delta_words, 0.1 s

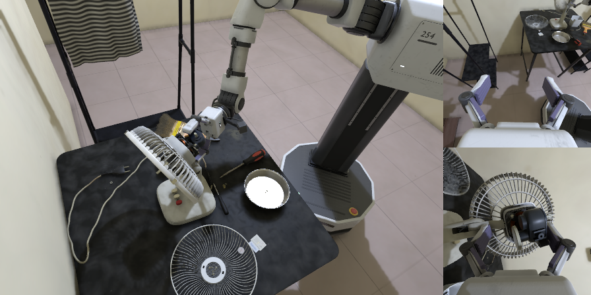R -28 556 456, -51 4 -86, -22 -97 9, 96. L 844 472 279, -81 51 -28, -31 2 95, 96. Camera 1533, 8 77 64, 100 -10 0

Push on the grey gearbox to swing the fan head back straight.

R left 2 down 2 near 3 tipaway 0 close 1 L right 0
